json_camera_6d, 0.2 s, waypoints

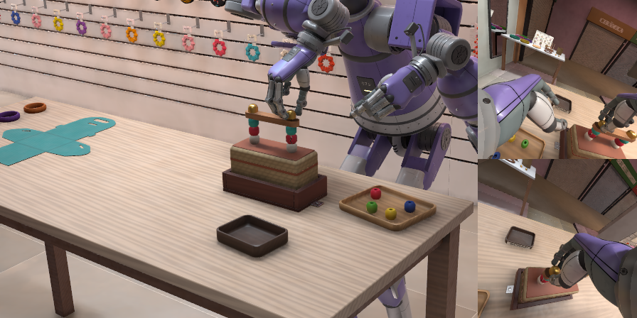R 111 -103 1709, 6 93 35, -92 19 -33, 19, tips 14 29 125, 24 63 125, 6 63 125, -10 41 66. L 244 -103 1631, -75 48 45, 30 -36 88, 22, tips 15 -21 125, 15 -73 125, 6 -44 74, -10 -40 66. Base. Camera 736, -5 -93 -36
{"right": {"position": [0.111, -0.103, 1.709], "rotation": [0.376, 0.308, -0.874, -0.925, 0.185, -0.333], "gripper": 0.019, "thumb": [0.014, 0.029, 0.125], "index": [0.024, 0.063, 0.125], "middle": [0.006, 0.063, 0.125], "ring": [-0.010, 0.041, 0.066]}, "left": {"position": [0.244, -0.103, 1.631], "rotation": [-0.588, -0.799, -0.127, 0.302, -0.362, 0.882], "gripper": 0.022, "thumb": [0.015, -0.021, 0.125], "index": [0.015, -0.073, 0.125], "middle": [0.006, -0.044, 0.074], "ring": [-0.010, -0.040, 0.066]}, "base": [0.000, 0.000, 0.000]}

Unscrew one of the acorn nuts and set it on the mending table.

{"right": {"position": [0.112, -0.102, 1.710], "rotation": [0.202, 0.348, -0.916, -0.978, 0.124, -0.169], "gripper": 0.016, "thumb": [0.015, 0.028, 0.125], "index": [0.023, 0.059, 0.126], "middle": [0.006, 0.058, 0.125], "ring": [-0.010, 0.041, 0.065]}, "left": {"position": [0.244, -0.102, 1.631], "rotation": [-0.587, -0.799, -0.127, 0.302, -0.362, 0.882], "gripper": 0.022, "thumb": [0.015, -0.021, 0.125], "index": [0.015, -0.073, 0.125], "middle": [0.006, -0.043, 0.073], "ring": [-0.010, -0.040, 0.066]}, "base": [0.000, 0.000, 0.000]}
